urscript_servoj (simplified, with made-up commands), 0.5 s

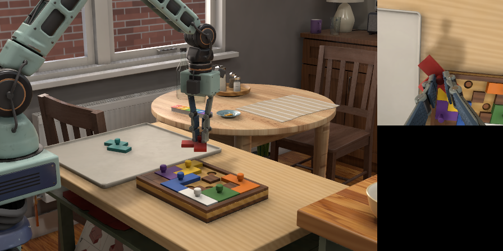R joints 10 35 3 94 -2 51 -27, 551 -76 106, 0 0 -100, 35 -94 0, 16. Torso joints 380. Base. Camera -434 -1195 578, 62 73 -29, 76 -65 -1
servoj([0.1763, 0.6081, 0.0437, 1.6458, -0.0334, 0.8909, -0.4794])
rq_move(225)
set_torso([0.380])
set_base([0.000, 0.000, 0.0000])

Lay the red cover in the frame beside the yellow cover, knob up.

servoj([0.4286, 0.5833, 0.1737, 1.7150, -0.1394, 0.8553, -1.1754])
rq_move(233)
